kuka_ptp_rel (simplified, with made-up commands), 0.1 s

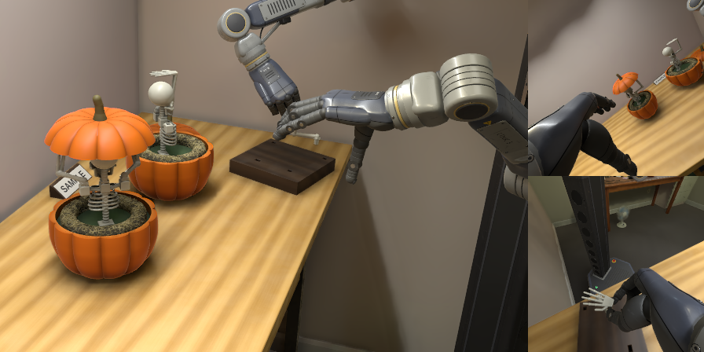R joints 85 64 -106 77 91 -102 -88, 237 -405 165, -50 -23 -83, -15 97 -17, 3, tips 15 34 124, 16 57 126, 7 45 63, -10 43 56, -22 42 51. L joints 7 1 11 122 51 -84 -47, 430 140 317, 32 -29 -90, -67 60 -43, 96, tips 15 12 123, 21 -106 124, 4 -106 125, -13 -107 122, -28 -104 102. Torso joints 711. Base. Camera 856 1024 737, -33 -84 -43, -94 33 6

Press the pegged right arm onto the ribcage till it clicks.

R: PTP_REL {A1 -0.05, A2 0.18, A3 0.92, A4 -1.06, A5 1.73, A6 0.60, A7 2.78}
R: GRIP(0.0)
L: PTP_REL {A1 0.00, A2 0.09, A3 0.00, A4 0.05, A5 -0.02, A6 -0.10, A7 0.10}
